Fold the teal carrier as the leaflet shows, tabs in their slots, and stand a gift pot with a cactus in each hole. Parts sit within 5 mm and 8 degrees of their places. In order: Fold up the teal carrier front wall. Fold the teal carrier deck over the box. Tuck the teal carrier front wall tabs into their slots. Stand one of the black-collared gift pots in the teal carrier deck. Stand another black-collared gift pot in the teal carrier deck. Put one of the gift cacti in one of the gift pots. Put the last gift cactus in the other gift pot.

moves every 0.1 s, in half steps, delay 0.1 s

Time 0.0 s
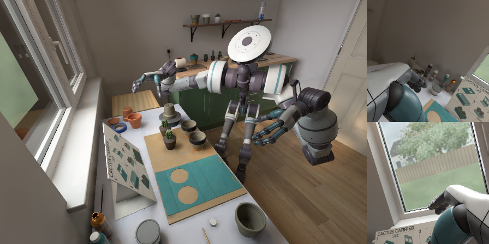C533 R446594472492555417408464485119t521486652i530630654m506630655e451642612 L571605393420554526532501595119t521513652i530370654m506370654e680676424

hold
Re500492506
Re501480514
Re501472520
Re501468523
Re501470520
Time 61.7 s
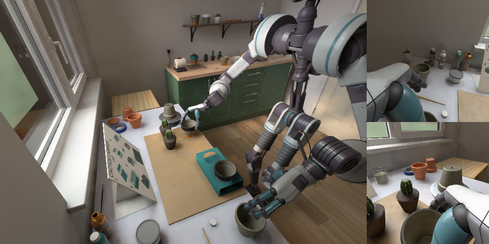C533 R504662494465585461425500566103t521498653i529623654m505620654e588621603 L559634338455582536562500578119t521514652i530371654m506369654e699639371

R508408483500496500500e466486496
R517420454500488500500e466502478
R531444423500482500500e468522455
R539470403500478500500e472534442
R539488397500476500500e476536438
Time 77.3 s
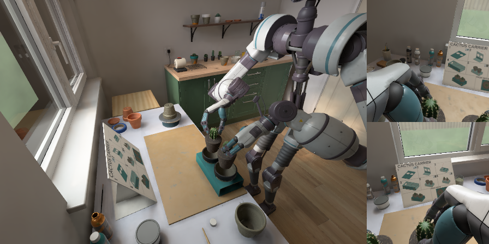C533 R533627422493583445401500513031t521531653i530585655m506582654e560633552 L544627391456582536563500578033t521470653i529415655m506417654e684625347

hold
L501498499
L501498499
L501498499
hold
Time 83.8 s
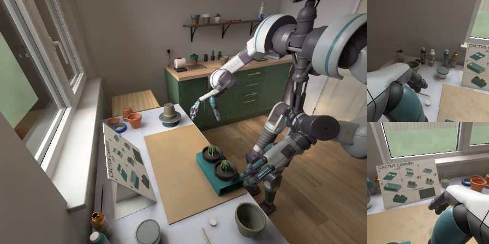C533 R527628453493583445401500513119t521486652i530630654m505630654e564617590 L561627363456582536563500578119t521514652i530372654m506370655e713592331

done
